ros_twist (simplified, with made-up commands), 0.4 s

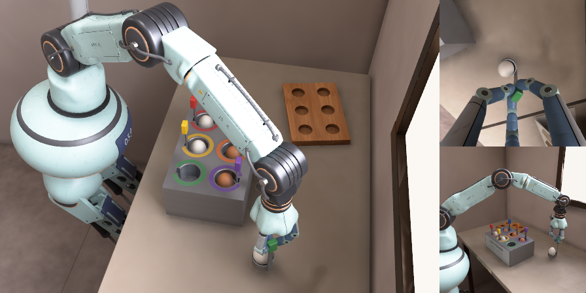R 492 -396 148, 0 1 -100, 54 -84 -1, 10, tips 0 -4 145, 15 7 146, -17 8 146. Base. Camera 446 -960 1088, -7 66 -75, 99 10 -1

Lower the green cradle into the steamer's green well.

twist: {linear: {x: -0.150, y: 0.057, z: 0.152}, angular: {x: 0.02, y: 0.01, z: -1.34}}
gripper: {position: 0.000}
thumb: {thumb_x: 0.000, thumb_y: 0.000, thumb_z: 0.000}
index: {index_x: -0.002, index_y: 0.002, index_z: -0.003}
middle: {middle_x: 0.003, middle_y: 0.004, middle_z: 0.000}
cmd_vel: {linear: {x: 0.000, y: 0.000}, angular: {z: 0.000}}
